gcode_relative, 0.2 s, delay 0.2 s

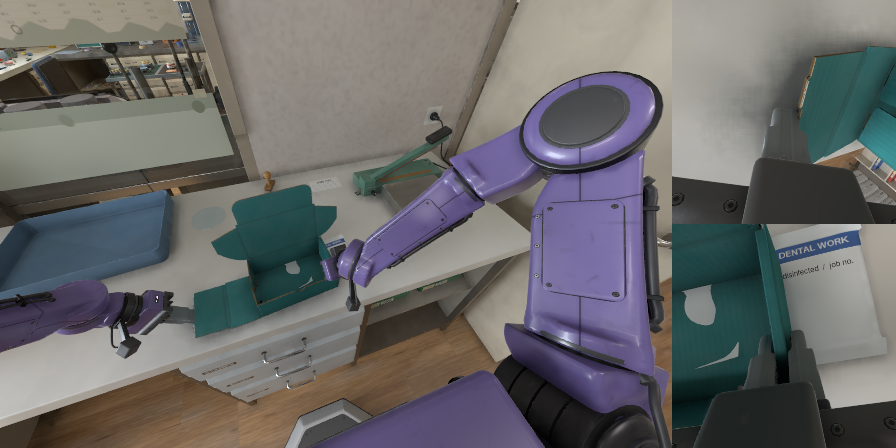R 465 -128 55, 56 11 -82, 9 -99 -7, 13. L 456 245 20, 6 -56 -82, 9 -82 57, 0. Base. Camera 126 -25 598, 65 -22 -73, -32 -95 0

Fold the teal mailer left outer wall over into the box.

T1 G91 G1 X0.1 Y1.0 Z-2.7 A-0.9 B-0.2 C0.0 S0.3
T2 G91 G1 X1.6 Y-14.7 Z20.3 A-2.7 B-0.1 C0.0 S0.2
